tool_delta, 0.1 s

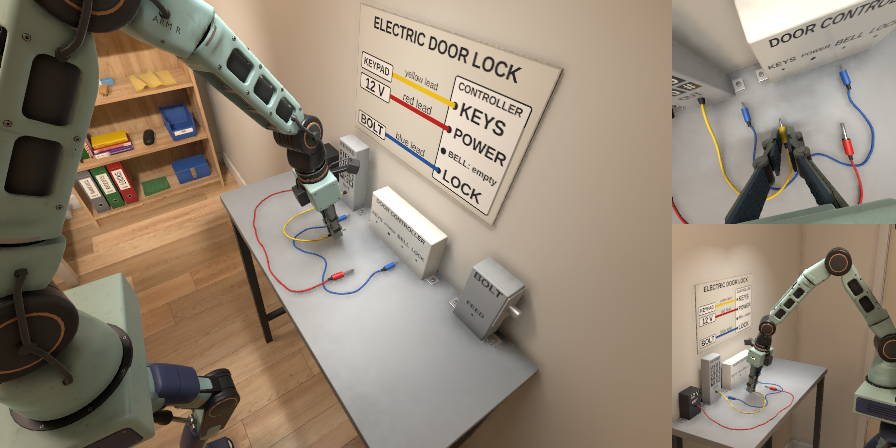R -3 568 580, 22 97 12, 47 0 -88, 11. Base. Camera 615, 0 69 72, 100 0 0

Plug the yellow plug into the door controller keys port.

R533513495502499495489 B500500500
